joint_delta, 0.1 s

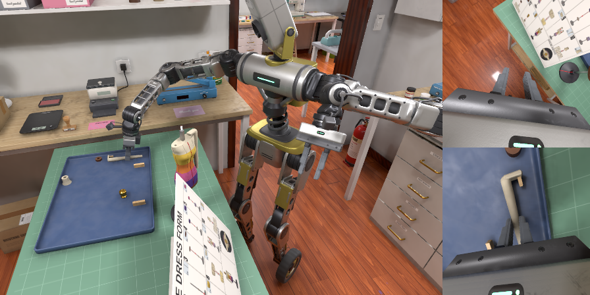R joints 61 63 -79 82 -114 64 58, 493 -440 19, 21 -14 -97, -56 -83 0, 14. L joints 123 88 -102 138 80 -88 -121, 369 332 281, 49 9 -86, 18 -98 0, 31. Torso joints 466. Base. Camera 948 556 751, -60 -57 -56, -68 73 0

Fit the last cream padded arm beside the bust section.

R505504503507502509499496 B500500500
